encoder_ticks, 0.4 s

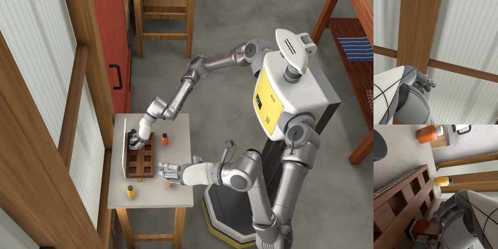R joints 29 38 -48 100 26 -40 -32, 699 -152 80, 67 -14 -73, 20 98 -1, 26, tips 15 31 133, 25 73 135, 6 72 135, -11 46 60. L joints 47 61 9 125 79 -88 80, 586 281 610, 20 -73 -66, -98 -18 -9, 104, tips 9 10 133, 25 -112 135, 7 -113 135, -11 -113 131. Torso joints 910. Camera 755 815 1640, -18 -54 -82, -97 25 5
2378,2478,1506,3191,2348,1597,1680,26,15,31,133,25,73,135,6,72,135,-11,46,60,2582,2744,2153,3470,2950,1044,2960,104,9,10,133,25,-112,135,7,-113,135,-11,-113,131,910

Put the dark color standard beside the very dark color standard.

2378,2482,1496,3177,2362,1620,1663,11,14,58,123,23,58,131,6,58,130,-11,45,61,2582,2744,2153,3470,2950,1044,2960,104,9,10,133,25,-112,135,7,-113,135,-11,-113,131,910
